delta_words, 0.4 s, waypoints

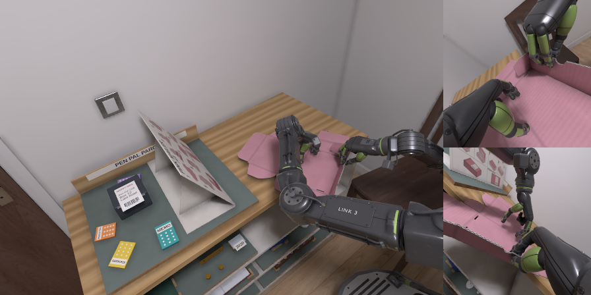R 374 728 696, -22 95 23, -73 -32 61, 0, tips 14 39 124, 24 50 126, 7 53 124, -10 41 57, -22 42 51. L 256 749 761, 3 100 -4, -78 0 -63, 62, tips 14 -8 125, 23 -85 125, 6 -85 125, -10 -40 66, -22 -40 59. Base. Camera 785, -8 66 75, 99 12 0

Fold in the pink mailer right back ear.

R right 1 up 1 away 6 cw 9t503527487i497488495m499490495r500501500l500500500 L left 2 up 2 away 5 tipaway 1 ccw 1 tipleft 1 close 1t500500500i500500500m500500500r500501500l500500500 B500500500
